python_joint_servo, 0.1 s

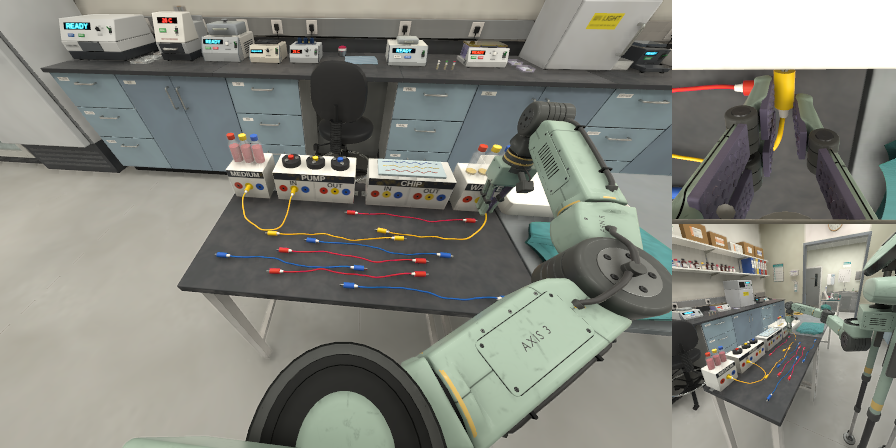R joints 66 96 -82 58 91 -101 -5, 752 -386 64, 0 0 -100, -2 -100 0, 12. Torso joints 580. Base. Head 5 47. Camera 235 7 509, 68 6 -73, 9 -100 0
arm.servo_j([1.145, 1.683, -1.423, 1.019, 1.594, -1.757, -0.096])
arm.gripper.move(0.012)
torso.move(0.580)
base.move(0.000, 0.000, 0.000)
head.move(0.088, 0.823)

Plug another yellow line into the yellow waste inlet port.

arm.servo_j([1.143, 1.696, -1.444, 1.014, 1.615, -1.745, -0.102])
arm.gripper.move(0.000)
torso.move(0.578)
